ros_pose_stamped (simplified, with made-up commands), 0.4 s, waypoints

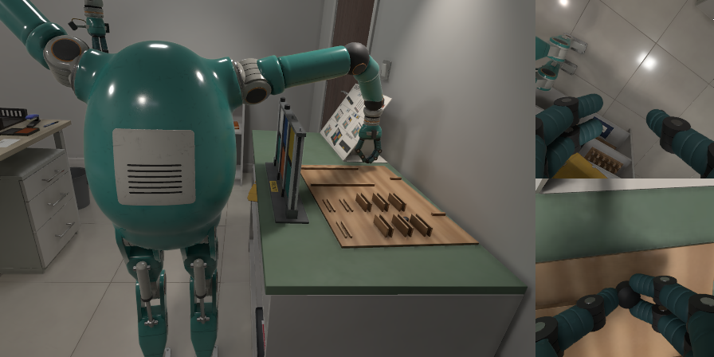R 232 -758 48, 0 -8 -100, -8 -99 8, 6, tips 0 -12 144, 12 12 146, -12 11 146. L 379 268 358, 0 1 -100, 89 45 0, 35, tips 0 27 145, 12 -26 147, -12 -26 147. Base. Camera -939 -130 482, 90 -17 -40, -16 -99 6
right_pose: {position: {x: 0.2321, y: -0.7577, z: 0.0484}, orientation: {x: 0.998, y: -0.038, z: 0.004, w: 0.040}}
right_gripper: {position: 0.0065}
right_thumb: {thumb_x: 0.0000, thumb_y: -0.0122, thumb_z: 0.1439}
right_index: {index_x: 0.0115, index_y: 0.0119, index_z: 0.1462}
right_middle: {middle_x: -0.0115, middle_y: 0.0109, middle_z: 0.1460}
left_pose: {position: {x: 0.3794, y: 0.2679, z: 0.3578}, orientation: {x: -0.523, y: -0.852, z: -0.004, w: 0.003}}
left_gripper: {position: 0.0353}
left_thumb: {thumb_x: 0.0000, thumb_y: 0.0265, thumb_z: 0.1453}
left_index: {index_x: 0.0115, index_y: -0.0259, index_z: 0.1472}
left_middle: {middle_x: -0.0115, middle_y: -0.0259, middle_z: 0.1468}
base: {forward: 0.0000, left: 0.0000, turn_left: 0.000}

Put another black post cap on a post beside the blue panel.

right_pose: {position: {x: 0.2653, y: -0.6559, z: 0.1658}, orientation: {x: 0.997, y: 0.070, z: 0.004, w: 0.037}}
right_gripper: {position: 0.0000}
right_thumb: {thumb_x: 0.0000, thumb_y: 0.0090, thumb_z: 0.1329}
right_index: {index_x: 0.0115, index_y: -0.0071, index_z: 0.1373}
right_middle: {middle_x: -0.0115, middle_y: -0.0063, middle_z: 0.1375}
left_pose: {position: {x: 0.3792, y: 0.2682, z: 0.3575}, orientation: {x: -0.523, y: -0.852, z: -0.004, w: 0.003}}
left_gripper: {position: 0.0357}
left_thumb: {thumb_x: 0.0000, thumb_y: 0.0266, thumb_z: 0.1453}
left_index: {index_x: 0.0115, index_y: -0.0269, index_z: 0.1471}
left_middle: {middle_x: -0.0115, middle_y: -0.0260, middle_z: 0.1467}
base: {forward: -0.0002, left: 0.0000, turn_left: 0.000}
